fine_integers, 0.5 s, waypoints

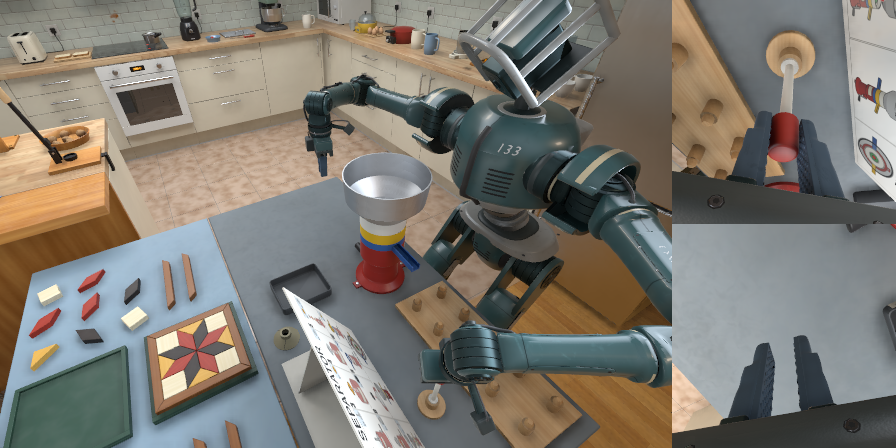R 371 -360 243, 0 0 -100, 26 97 0, 18. L 444 280 130, -14 -26 -95, 87 -50 1, 21. Base. Camera 751 469 779, -35 -69 -64, -88 47 -4
37139,-36013,24319,4113,31115,-25,1775,44417,27964,13002,25605,14769,-3823,2125,0,0,0

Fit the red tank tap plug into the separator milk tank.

37146,-35958,24310,4107,31050,63,1775,44179,27524,16002,25674,14737,-3722,972,-42,-15,0
